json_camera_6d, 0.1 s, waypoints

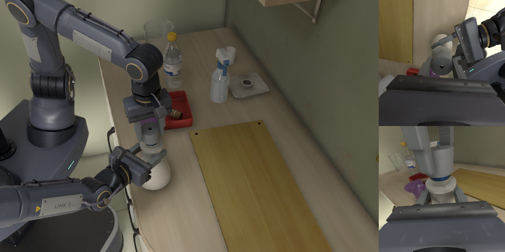R -99 63 1058, 58 -44 68, 80 43 -41, 53. L -102 17 1002, -1 71 71, -93 26 -27, 49. Base. Camera 918, 2 -70 -71
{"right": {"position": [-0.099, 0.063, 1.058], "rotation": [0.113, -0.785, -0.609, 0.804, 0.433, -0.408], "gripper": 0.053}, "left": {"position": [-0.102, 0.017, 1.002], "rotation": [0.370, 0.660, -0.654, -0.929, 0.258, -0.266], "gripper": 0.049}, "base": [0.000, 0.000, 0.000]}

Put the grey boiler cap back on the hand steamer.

{"right": {"position": [-0.099, 0.063, 1.058], "rotation": [0.117, -0.788, -0.604, 0.803, 0.433, -0.410], "gripper": 0.044}, "left": {"position": [-0.103, 0.028, 1.012], "rotation": [0.352, 0.667, -0.656, -0.936, 0.240, -0.258], "gripper": 0.040}, "base": [0.000, 0.000, 0.000]}
